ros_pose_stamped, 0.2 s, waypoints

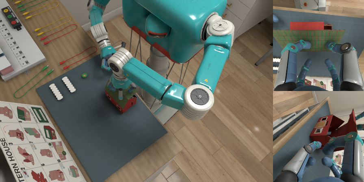R 327 -24 74, 30 86 -42, 89 -9 44, 6, tips 0 0 123, 19 0 91, 0 19 91, -19 0 91. L 403 105 154, 0 0 -100, -67 74 0, 50, tips 0 32 123, 32 0 123, 0 -32 123, -32 0 123. Base. Camera 707 453 1017, -35 -31 -88, -71 70 4
right_pose: {position: {x: 0.3268, y: -0.0235, z: 0.0744}, orientation: {x: -0.543, y: -0.646, z: -0.501, w: 0.192}}
right_gripper: {position: 0.0060}
right_thumb: {thumb_x: 0.0000, thumb_y: -0.0003, thumb_z: 0.1234}
right_index: {index_x: 0.0192, index_y: 0.0000, index_z: 0.0908}
right_middle: {middle_x: 0.0000, middle_y: 0.0191, middle_z: 0.0912}
right_ring: {ring_x: -0.0191, ring_y: 0.0000, ring_z: 0.0910}
left_pose: {position: {x: 0.4028, y: 0.1052, z: 0.1536}, orientation: {x: 0.358, y: -0.934, z: 0.001, w: 0.001}}
left_gripper: {position: 0.0503}
left_thumb: {thumb_x: 0.0000, thumb_y: 0.0317, thumb_z: 0.1233}
left_index: {index_x: 0.0319, index_y: 0.0000, index_z: 0.1233}
left_middle: {middle_x: 0.0000, middle_y: -0.0320, middle_z: 0.1233}
left_ring: {ring_x: -0.0317, ring_y: 0.0000, ring_z: 0.1235}
base: {forward: 0.0000, left: 0.0000, turn_left: 0.000}

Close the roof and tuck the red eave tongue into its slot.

right_gripper: {position: 0.0065}
right_thumb: {thumb_x: 0.0000, thumb_y: -0.0005, thumb_z: 0.1234}
right_index: {index_x: 0.0193, index_y: 0.0000, index_z: 0.0907}
right_middle: {middle_x: 0.0000, middle_y: 0.0192, middle_z: 0.0912}
right_ring: {ring_x: -0.0194, ring_y: 0.0000, ring_z: 0.0912}
left_pose: {position: {x: 0.3953, y: 0.1056, z: 0.1443}, orientation: {x: 0.358, y: -0.934, z: 0.001, w: 0.001}}
left_gripper: {position: 0.0506}
left_index: {index_x: 0.0321, index_y: 0.0000, index_z: 0.1233}
left_middle: {middle_x: 0.0000, middle_y: -0.0325, middle_z: 0.1233}
left_ring: {ring_x: -0.0322, ring_y: 0.0000, ring_z: 0.1235}
